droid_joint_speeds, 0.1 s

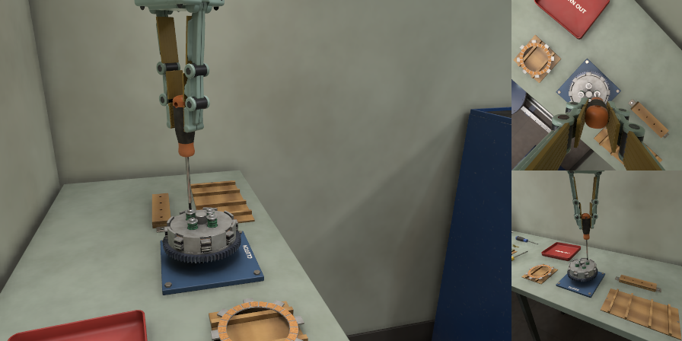R joints 1 34 96 0 49 -76, 820 -14 270, 1 0 -100, 97 -26 1, 31. Torso joints 153. Base. Camera 429 524 395, 42 -85 -32, -90 -44 0

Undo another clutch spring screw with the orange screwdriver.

[0.00, 0.00, 0.01, 0.00, 0.00, -1.53, 0.88, 0.000, 0.000, 0.000, 0.00]
